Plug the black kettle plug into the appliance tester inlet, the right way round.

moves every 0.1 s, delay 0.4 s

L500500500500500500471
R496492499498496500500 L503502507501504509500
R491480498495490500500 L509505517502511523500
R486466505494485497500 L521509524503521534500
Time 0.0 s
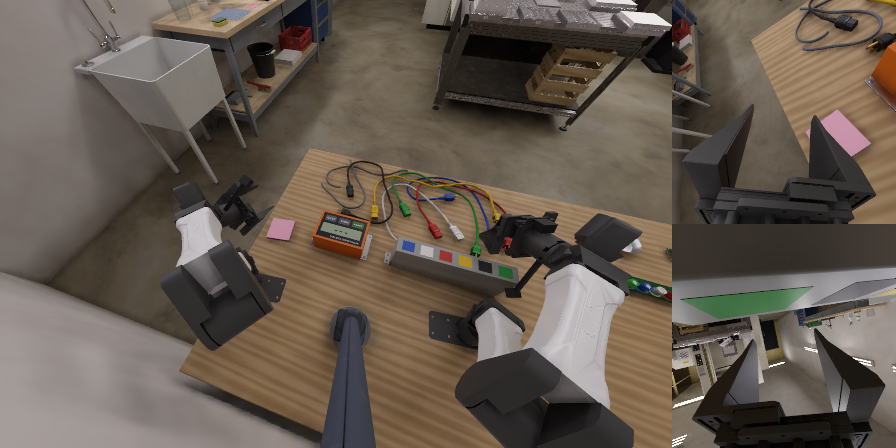C557 R602629325491550586401491496075 L444632360539556574557548434075

R483452517495480492500 L535509529504531542500
R476452531497476489500 L542509529503538545500
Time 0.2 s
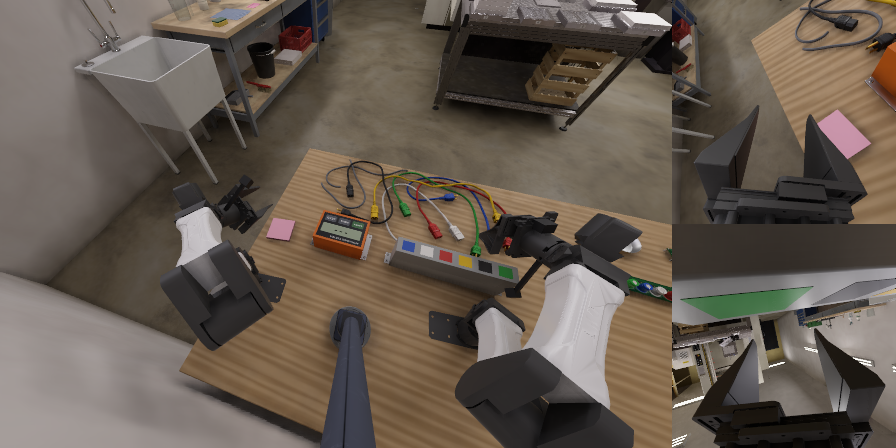C557 R602629325491550586401491495075 L444632360539556573557548433046

R469462541498474489500 L547512523500542545500
R463476546498474489500 L548516519497545544500
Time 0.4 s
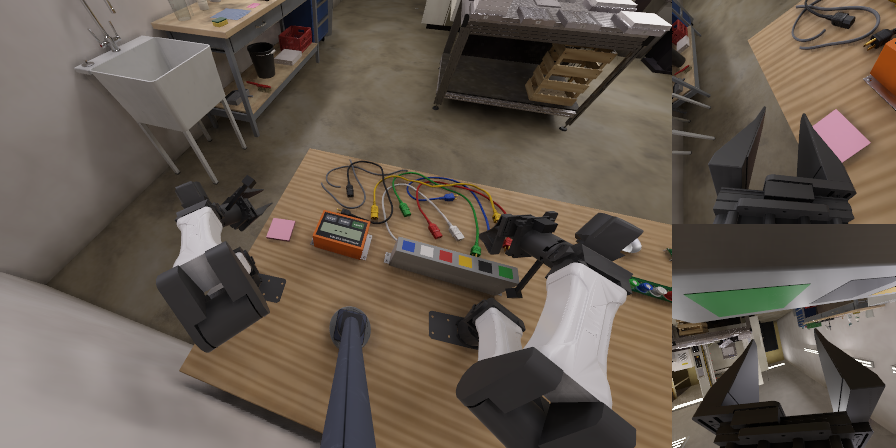C557 R601627325488553584401490493075 L448634361541560569548550428046

R459488549497472489500 L547516516496546545500
R456495550497472489500 L545518514495547545500
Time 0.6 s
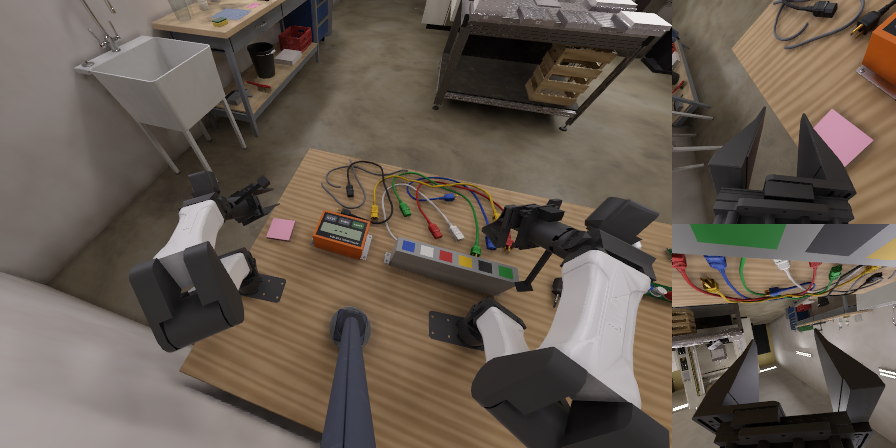C557 R599620328483553583401493484075 L453635363542564564532555423046

R456499552498471489500 L543519513495548546500
R456504549497471490500 L542519512496549546500
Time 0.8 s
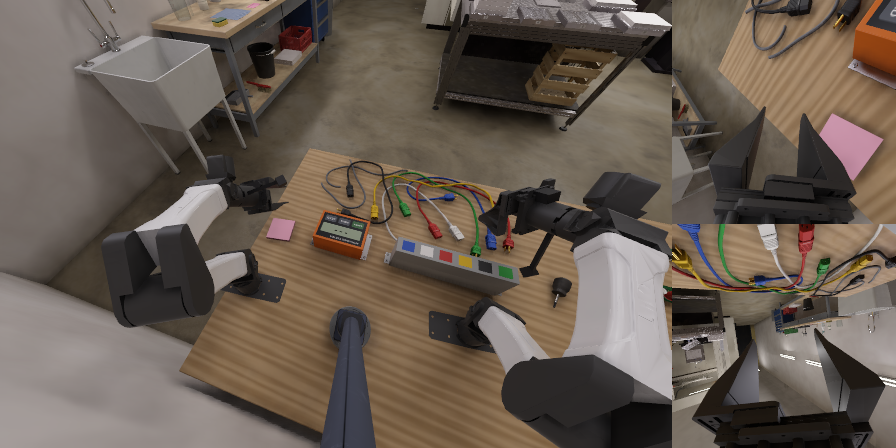C557 R593614335472555579405498468075 L463636367543573553499559419046

R455511544494471491500 L540518512495550546500
R453515541493470492500 L540518513496551545500
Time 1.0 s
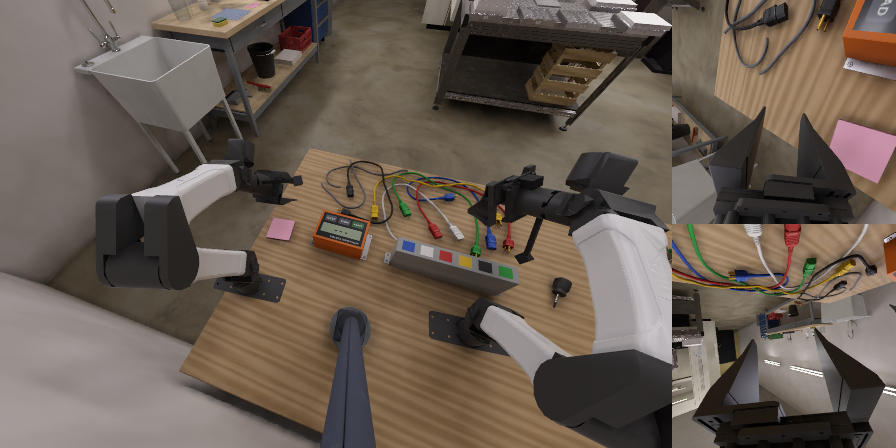C557 R588614339465557574409498458075 L469636369541579546479557420046

R450517539493469494500 L540518516496550544500
R451518536493470495500 L540518519497548541500
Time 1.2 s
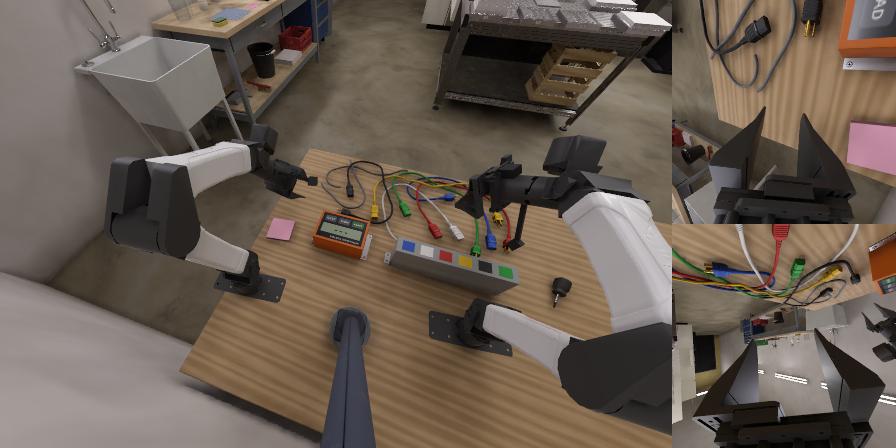C557 R581615345457561566416499446075 L477638372535586537454550427046

R454518534494473495500 L541518520498544538500
R458516531496476496500 L539517520499538532500
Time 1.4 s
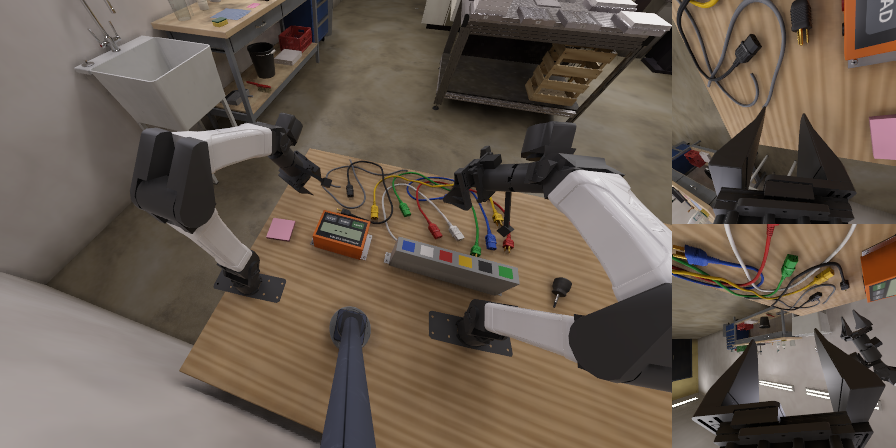C557 R574616351450564558424500435075 L485639375527592530431540439046

R464513529497480497500 L535515518500531526500
R472509522498485498500 L523512512500523519500
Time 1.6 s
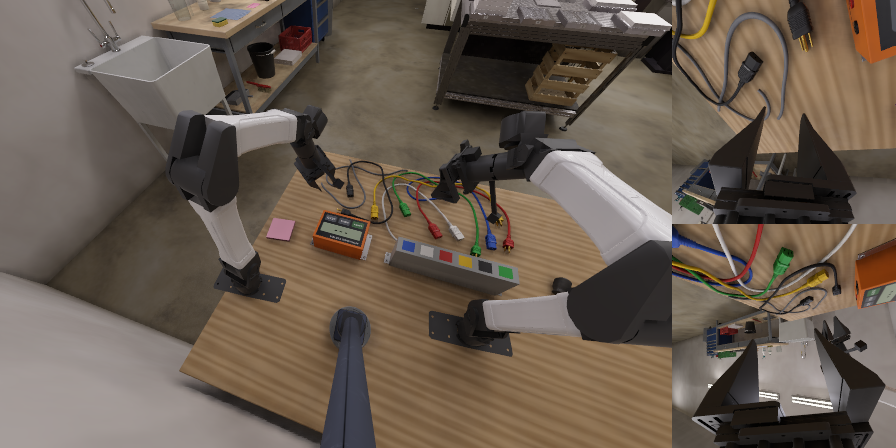C557 R566619358444568547435499424075 L495641380515596525412524460046

L510509506
hold
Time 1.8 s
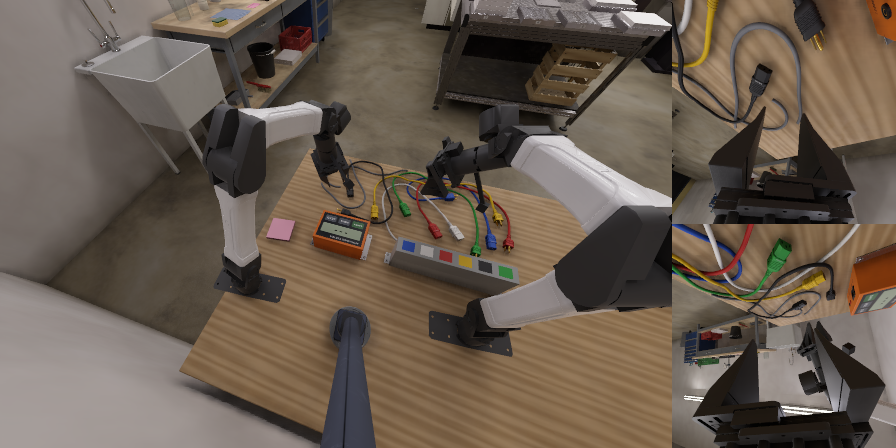C557 R560622364441570539444499417075 L503643385507597525404513477046

hold
L495506499
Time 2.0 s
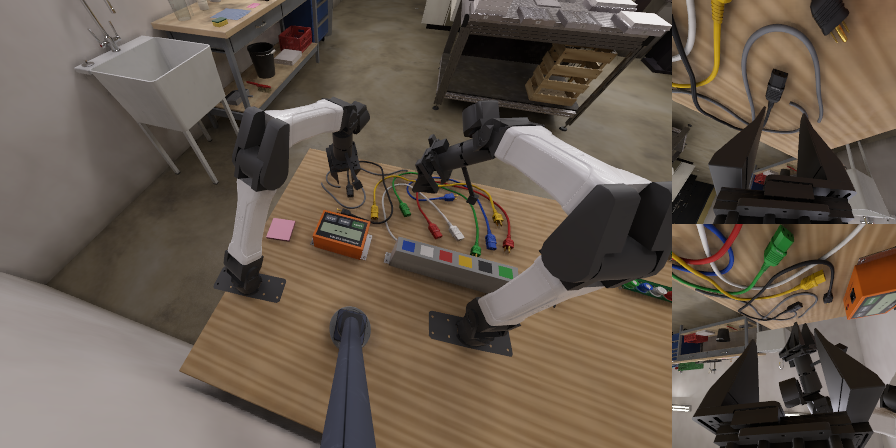C557 R556624367439572534450499413075 L509644388502597526401505489046

L501517505501500502500
L507529510504498500500
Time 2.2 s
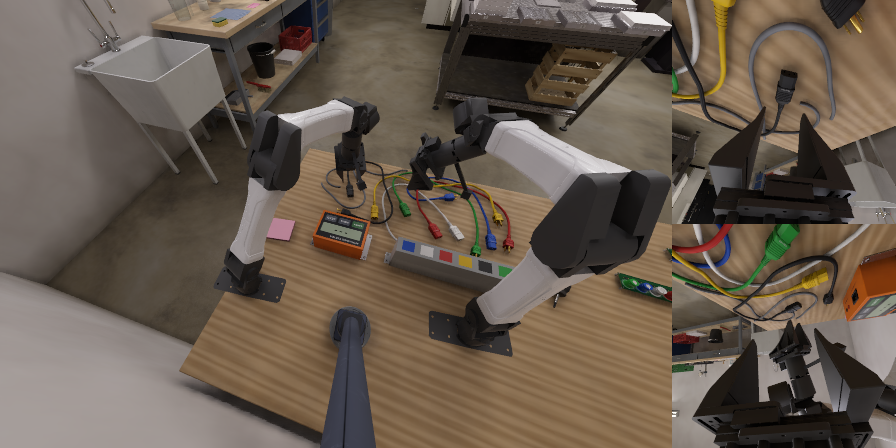C557 R555624369438572532453499412075 L511645388500597526400501494046

L508537512
L507544511
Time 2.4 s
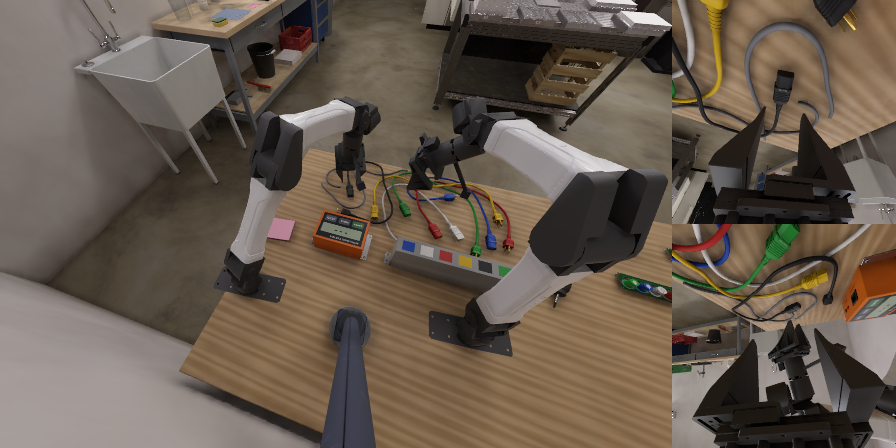C557 R555624369438572531453499412075 L510645388498597525400499495046

L504543507502498502500
L503539503501498502500
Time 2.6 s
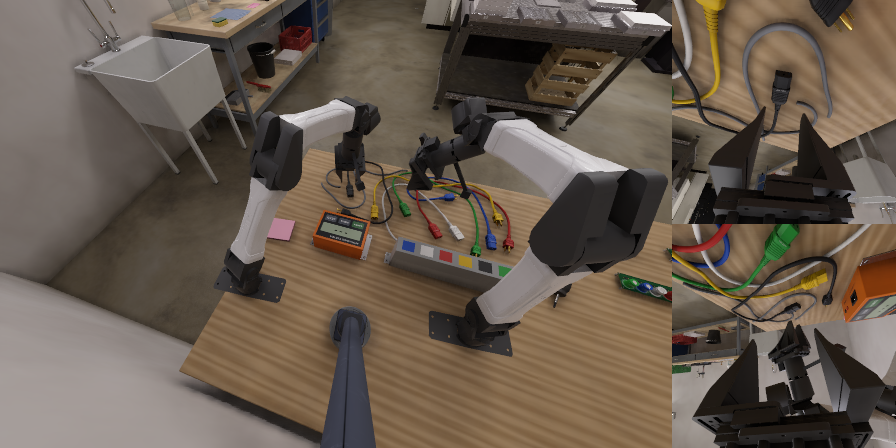C557 R555624369438572531454499411075 L510645388498597525400499495046

L501532501500498502500
L500527499
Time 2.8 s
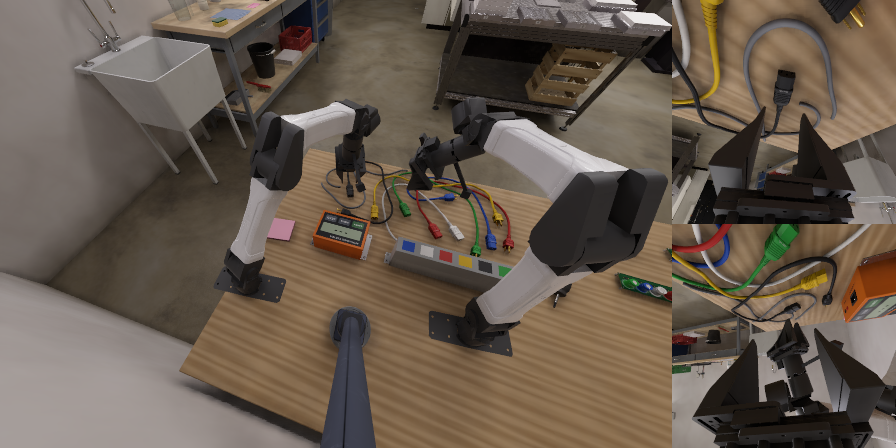C557 R555624369438572531454499411075 L511649389498596527400500495046

L500522498499499502500
hold
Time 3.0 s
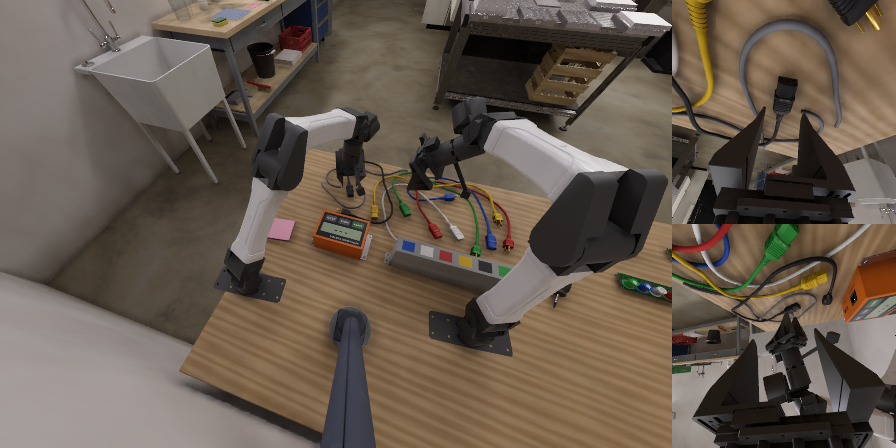C557 R555624369438572531454499411075 L511654390498596527400499494046

hold
hold
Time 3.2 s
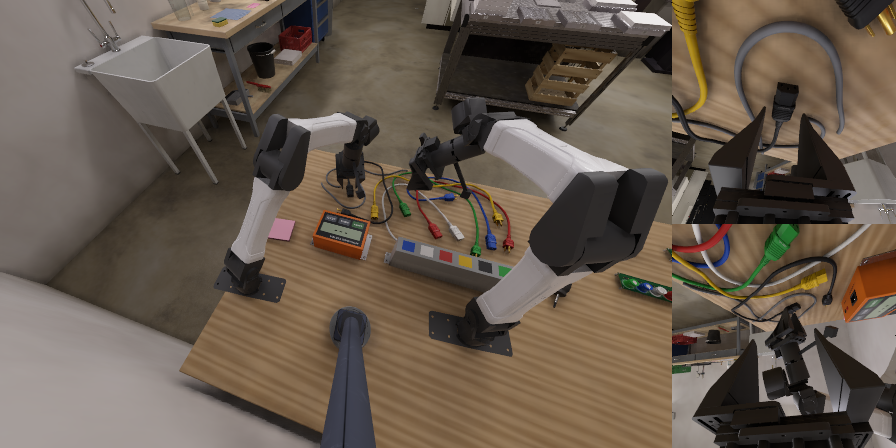C557 R555624369438572531454499411075 L511656390497596527400499494046

L500513498500499502460
L500513498500499502460
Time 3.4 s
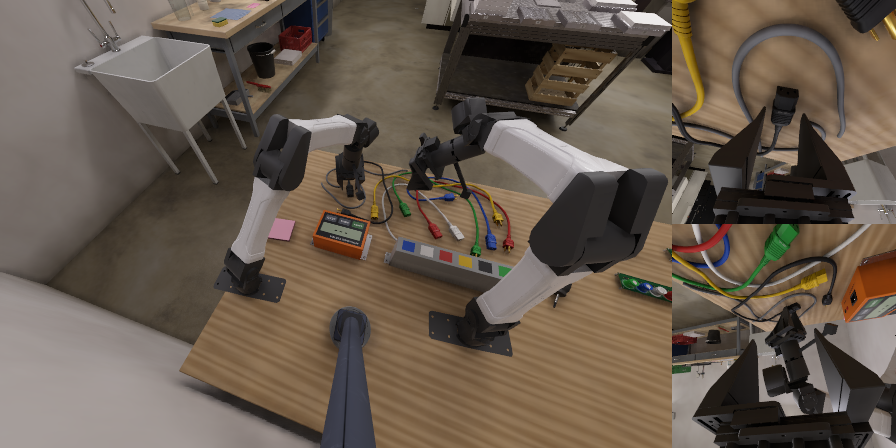C557 R555624369438572531454499411075 L511657390497596527400499494046

L500513498499499502467
hold
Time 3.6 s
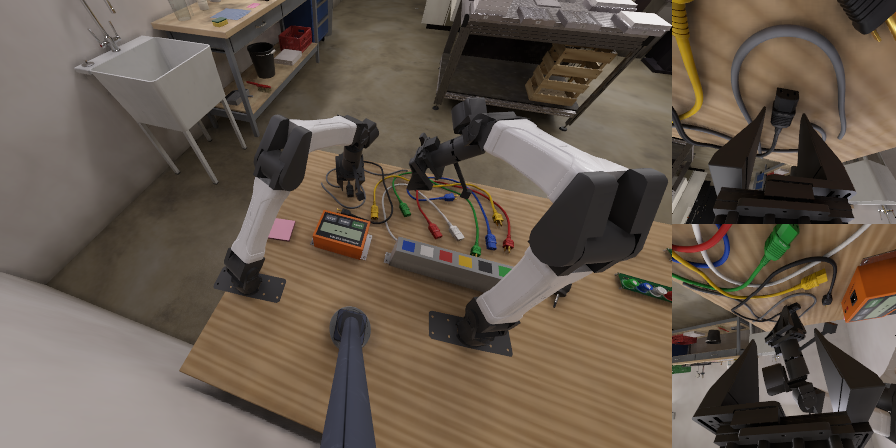C557 R555624369438572531454499411075 L511658390497596527400499494046

L501509497499501502500
L504488493500507500500
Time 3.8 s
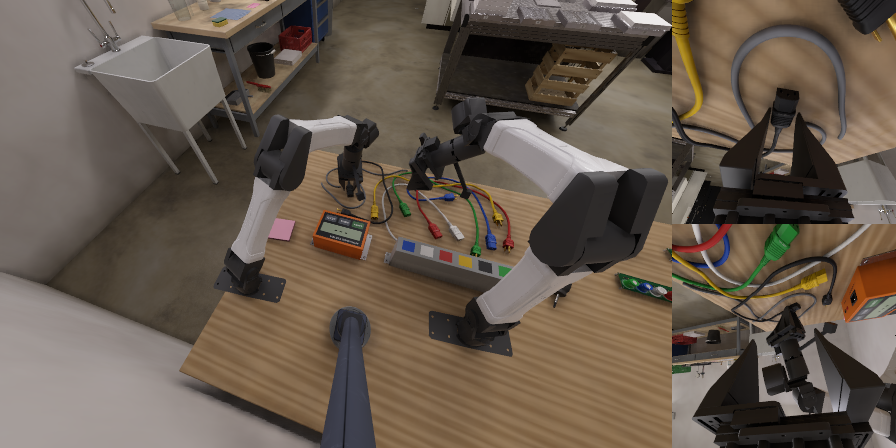C557 R555624369438572531454499411075 L511658390497596527400499494025

L509466488501514498500
L515459476501521497500
L521457464502526496500
L526457453503529495500
L525466446502528495500
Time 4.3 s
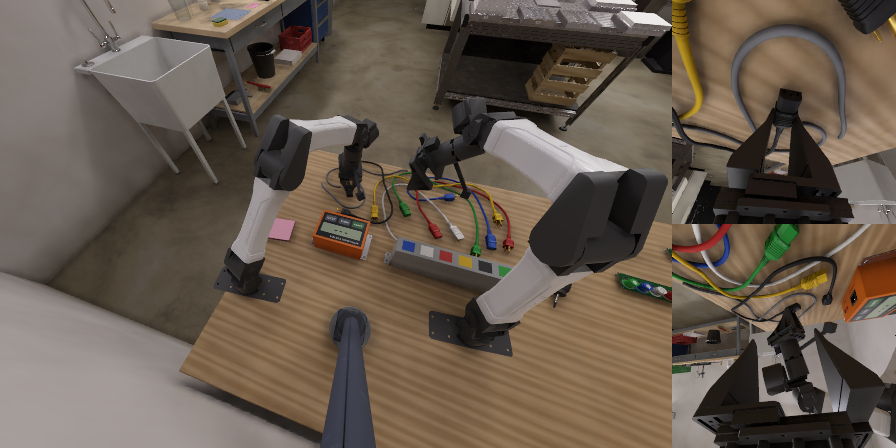C557 R555624369438572531454499411075 L511658390497596527400499494025

L518481442500525498500
L511494447499520499500
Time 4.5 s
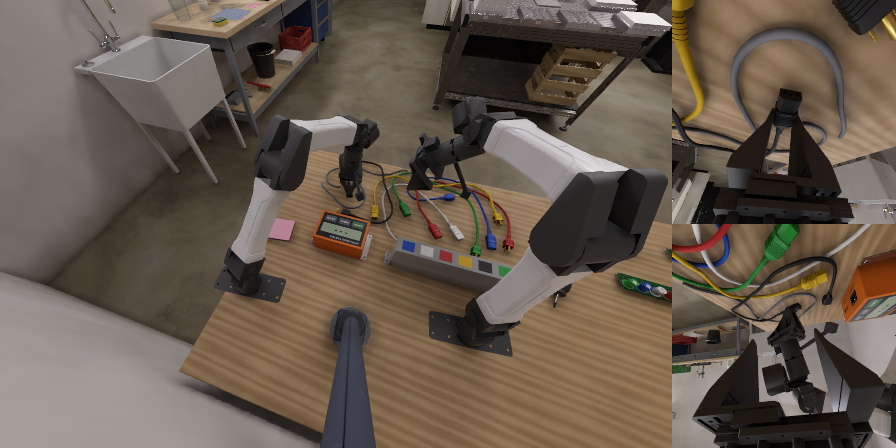C557 R555624369438572531454499411075 L511657389498596527400498498025

L504500457500513500500
L498500467501507500500
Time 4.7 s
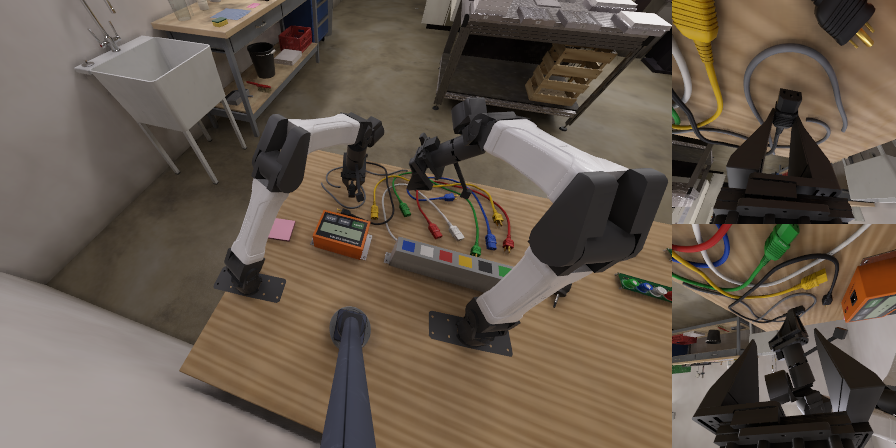C557 R555624369438572531454499411075 L515649383504596529401500512025

L498496479503503499500
hold
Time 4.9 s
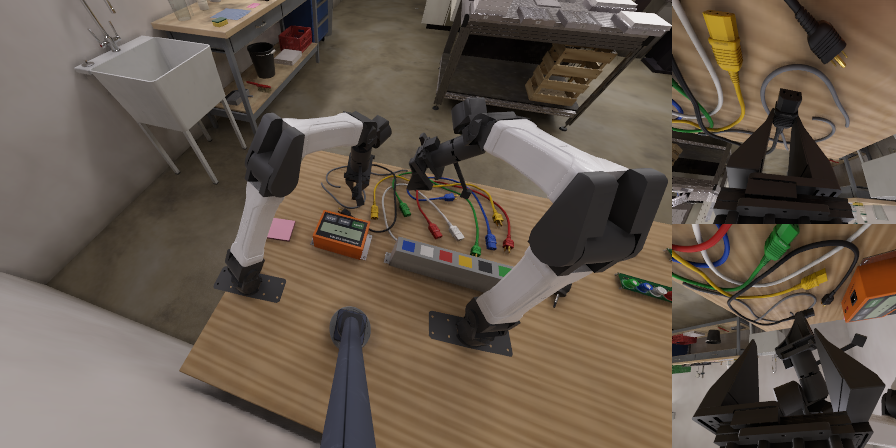C557 R555624369438572531454499411075 L517647376507596528402501521025

hold
hold
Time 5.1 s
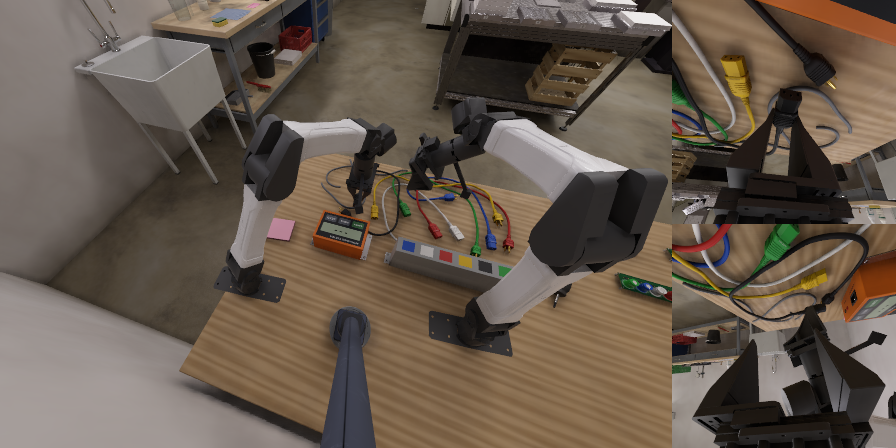C557 R555624369438572531454499411075 L517649368506597525404499529025

hold
hold
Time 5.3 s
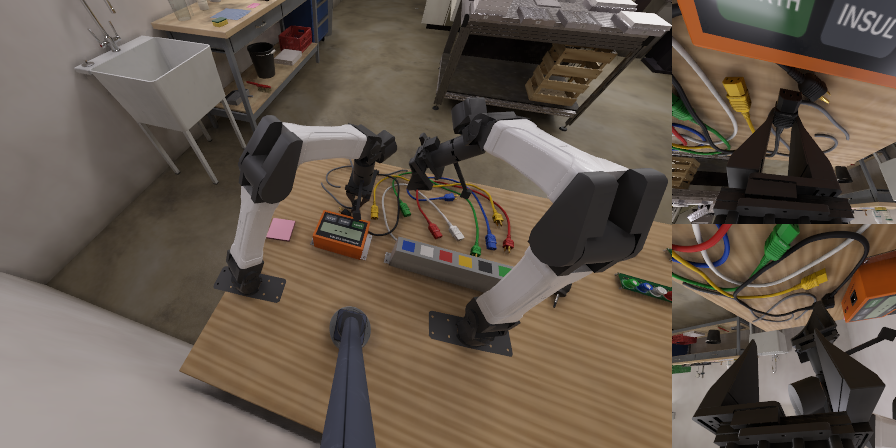C557 R555624369438572531454499411075 L516650365506597525405498531025

L506492493501500495500
L509492487501500492500
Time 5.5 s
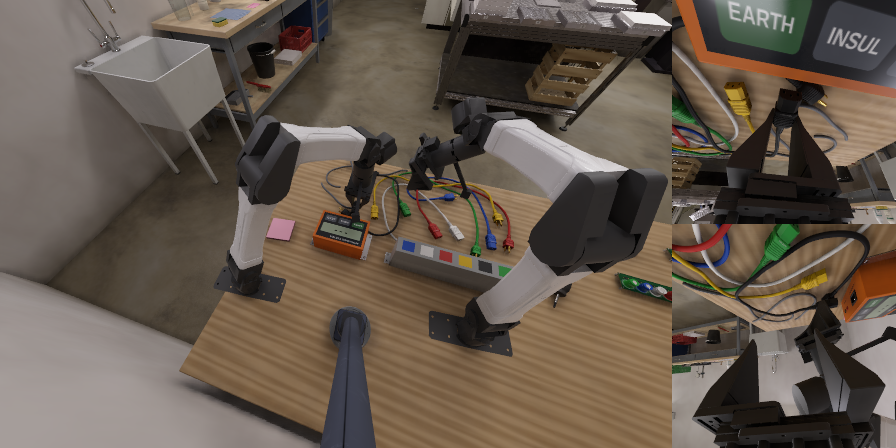C557 R555624369438572531454499411075 L516649364506597526405498531025

L509492483500500492500
L508492480500500492500
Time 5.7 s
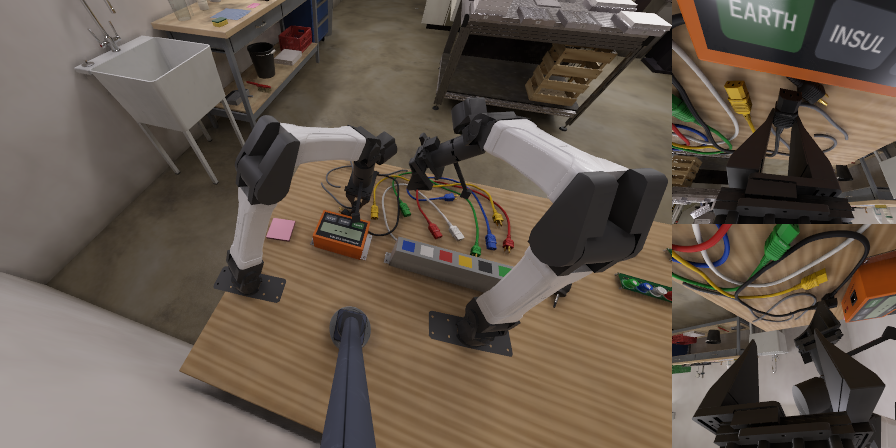C557 R555624369438572531454499411075 L516649364506596526405498530025

L507491481
L506492484502500494500
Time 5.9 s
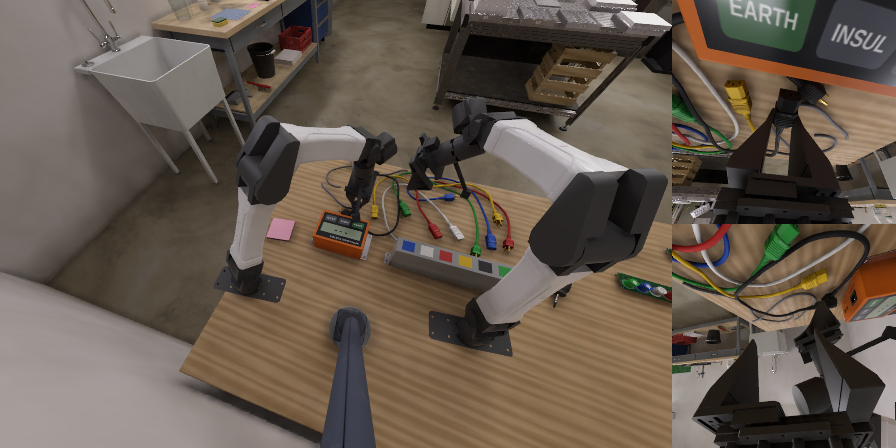C557 R555624369438572531454499411075 L516650364506596526405498530025

L504493486
L504493488
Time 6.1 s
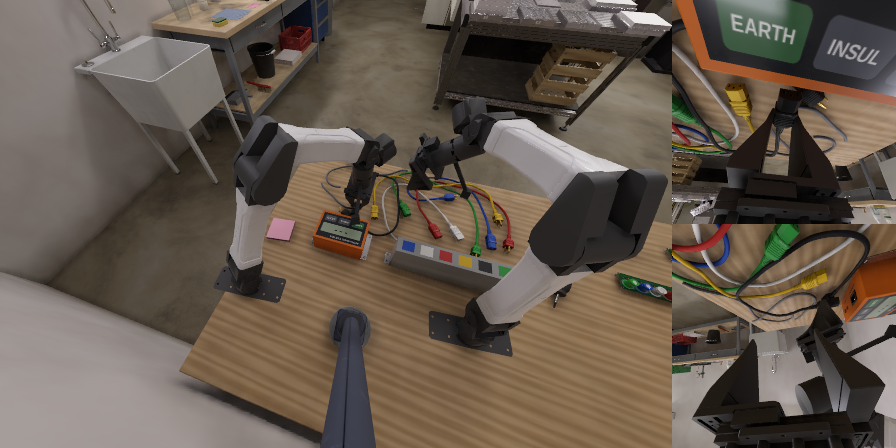C557 R555624369438572531454499411075 L516650363508596526405499530025

hold
hold
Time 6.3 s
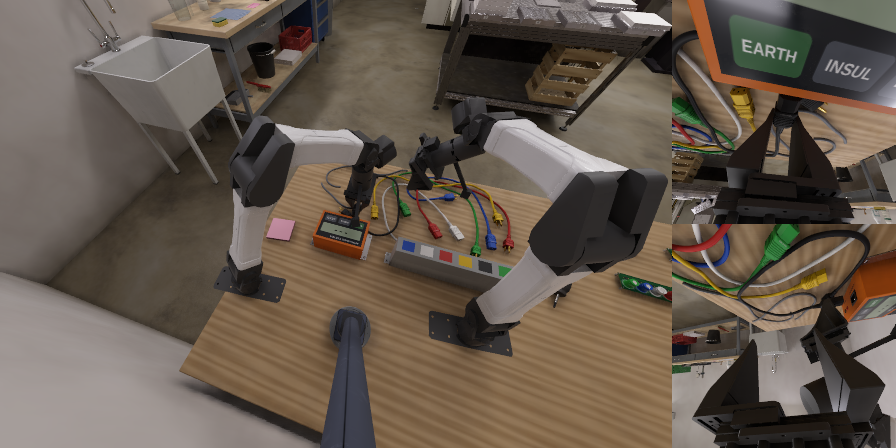C557 R555624369438572531454499411075 L516649360509596526405501530025

hold
L504493497502501497500
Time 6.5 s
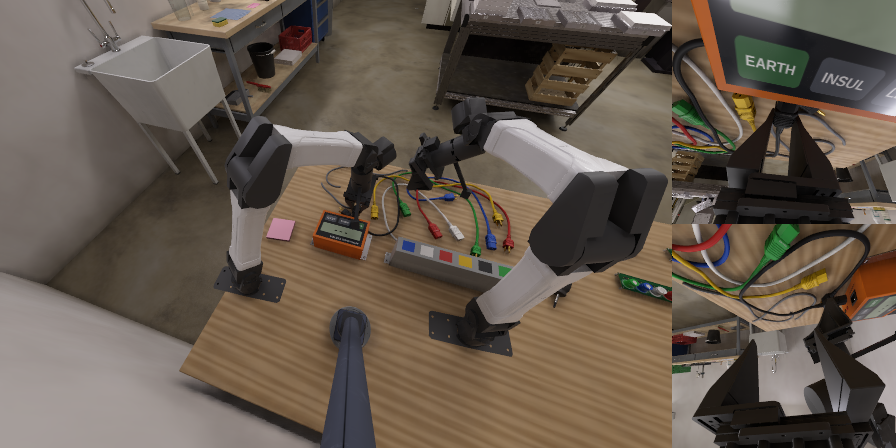C557 R555624369438572531454499411075 L516649359510596526405501530025

hold
hold
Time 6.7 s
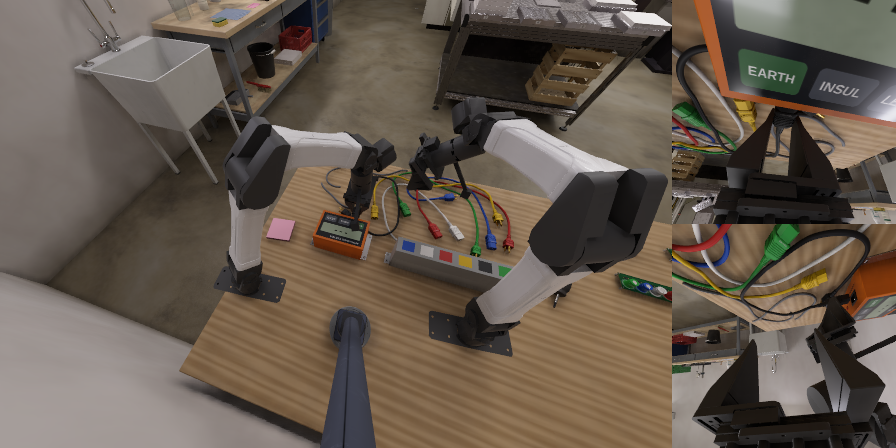C557 R555624369438572531454499411075 L516649358510596526405502530025

L502492493501502498500
L500491490501503499500
L499492489
L499492488500503499500
L498493489500503500500
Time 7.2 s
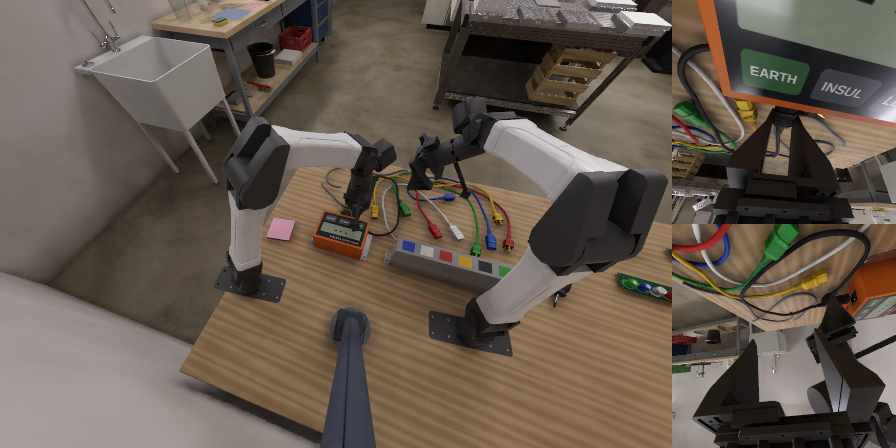C557 R555624369438572531454499411075 L517649358510596527405502530025

L498494489
L498495488499503500500
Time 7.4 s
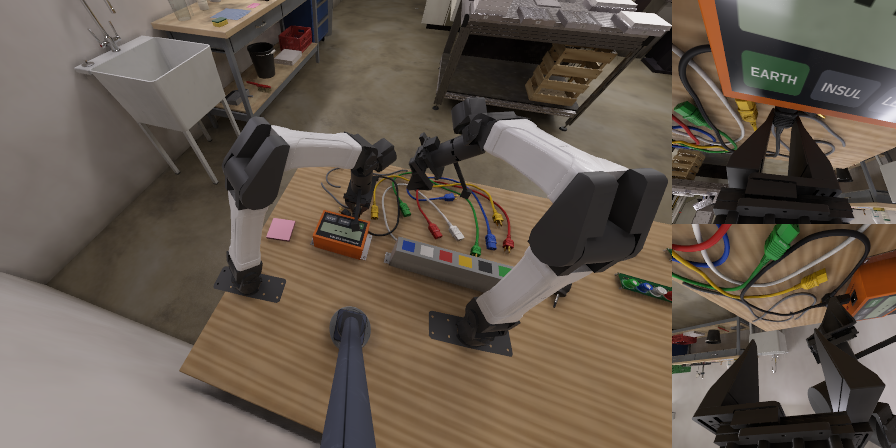C557 R555624369438572531454499411075 L517649357511596527405502530025

L496495485498503501500
L494496481497504502500
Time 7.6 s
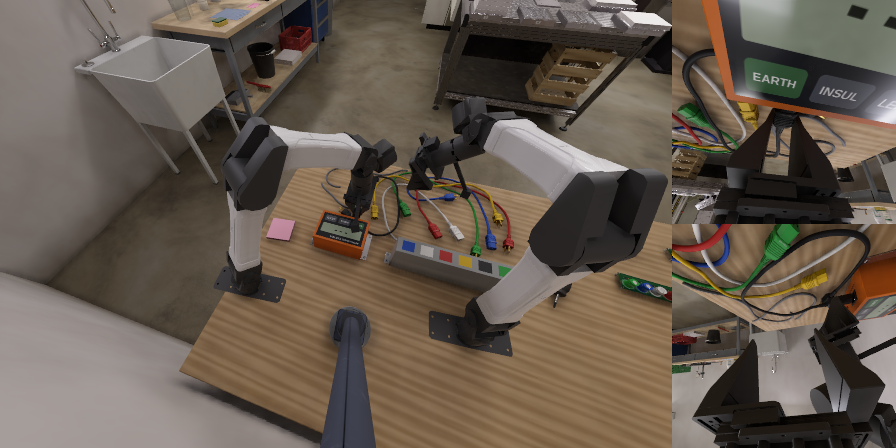C557 R555624369438572531454499411075 L517649357511596527405502531025

L491497478495504503500
L491497478
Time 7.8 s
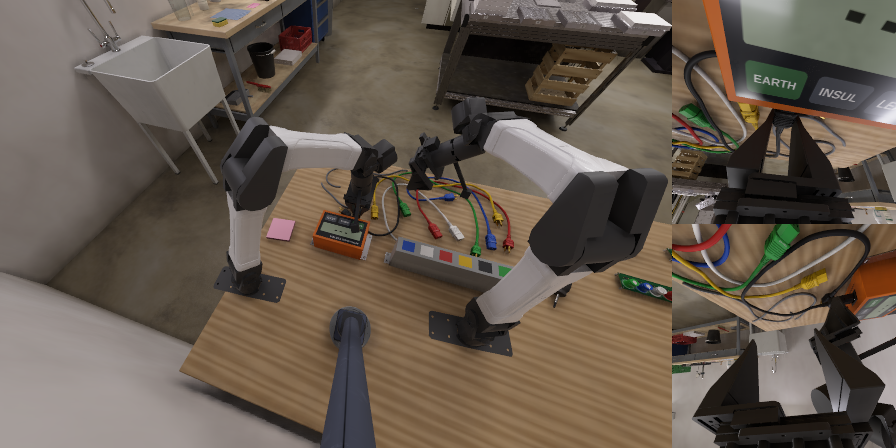C557 R555624369438572531454499411075 L517649356511596527405502531025

hold
hold
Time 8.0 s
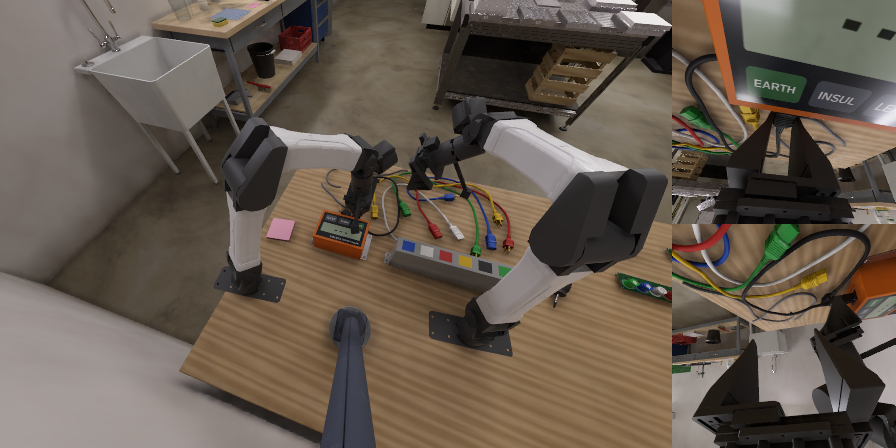C557 R555624369438572531454499411075 L516649355510596526405502532025

hold
L484499469488504506500
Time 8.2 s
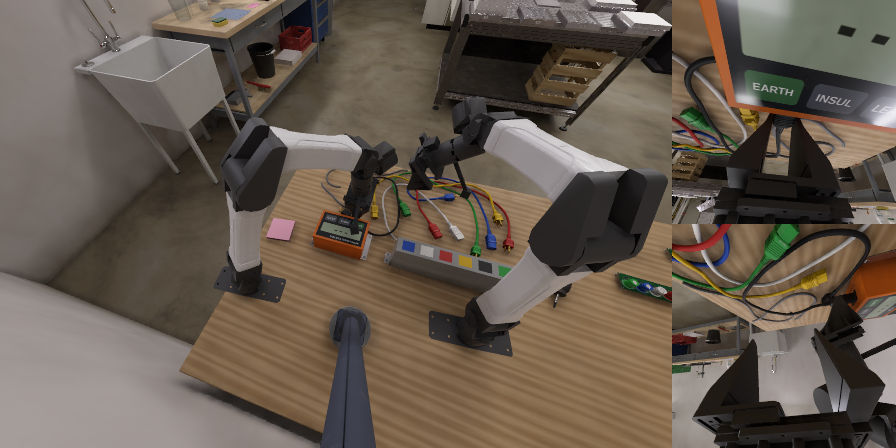C557 R555624369438572531454499411075 L516649355510596526405501532025

L475501456481504511500
L464501440474505515500
L454500424468505519500
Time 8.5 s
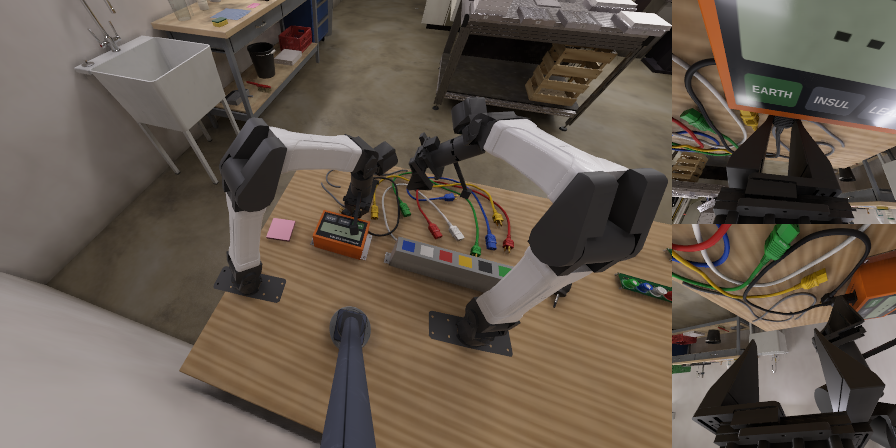C557 R555624369438572531454499411075 L516649354510596525405501533025

L444497409461506524500
L434493395455506528500
L428490386451507530500
L424487379449507532500
L425486382450507532500
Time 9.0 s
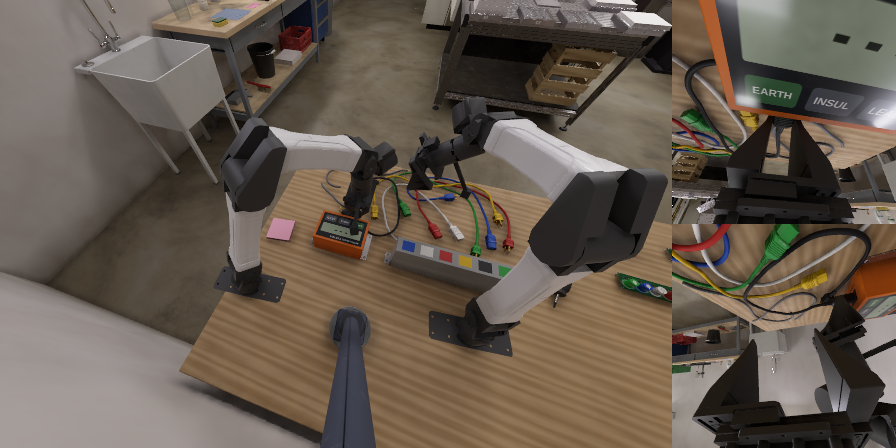C557 R555624369438572531454499411075 L515649353509597524405501532025

L427487385451507531500
L435490399457506527500
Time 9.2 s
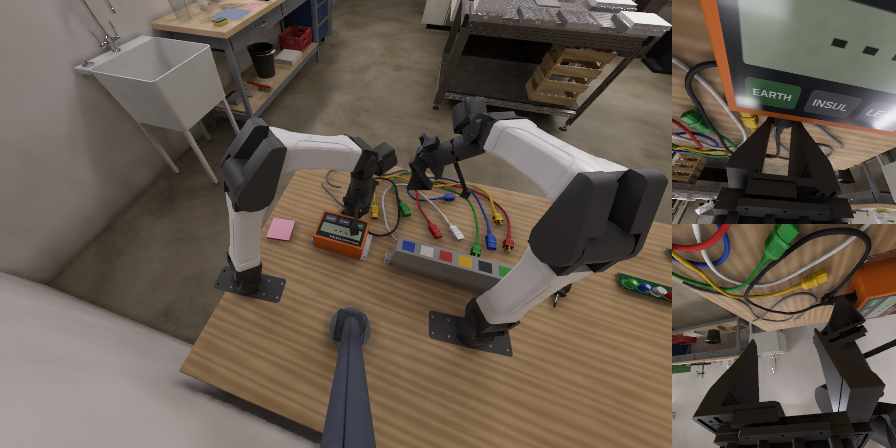C557 R555624369438572531454499411075 L515649352509597522405501533025

L446493415464506523500
L457496432471505518500
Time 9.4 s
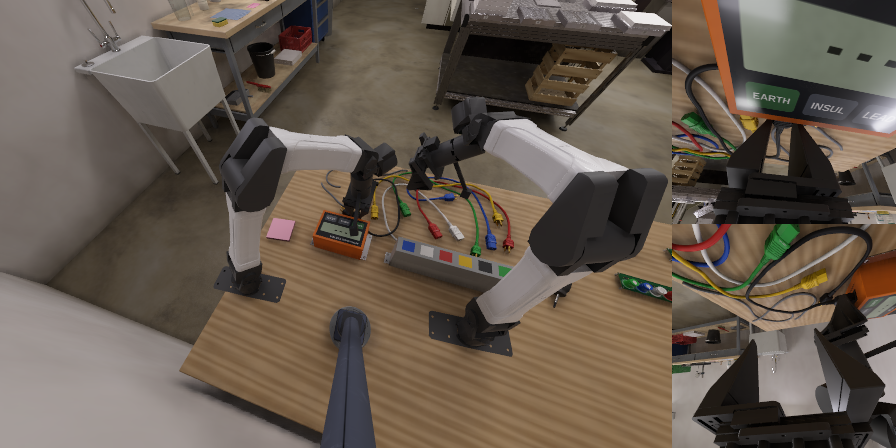C557 R554624369438572531454499411075 L515649351508597522406501533025

L467498449478504514500
L477498466485503509500
L486497481492503505500
L493497492497502502500
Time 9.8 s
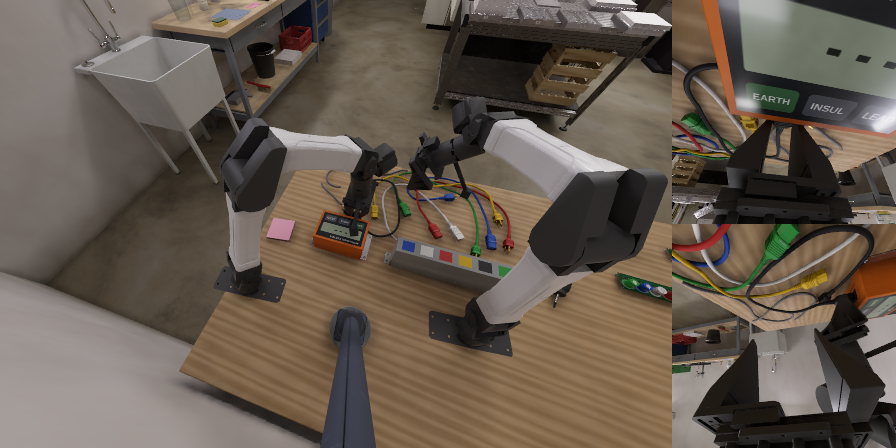C557 R554624369438572531454499411075 L515649353509597524405501532025

L499497500500502500500
L500497502501502500500
hold
hold
L499497499500502500513
L499497499
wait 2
L500497499499502499500
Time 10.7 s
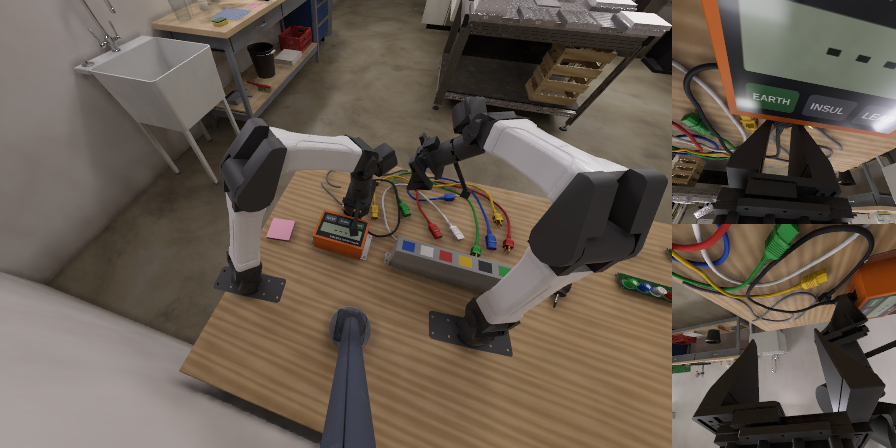C557 R554624369438572531454499411075 L515649353509597524405501532037

L506495500498503492500
L513492501496504484500
L517490502494505476500
L518488504492505470500
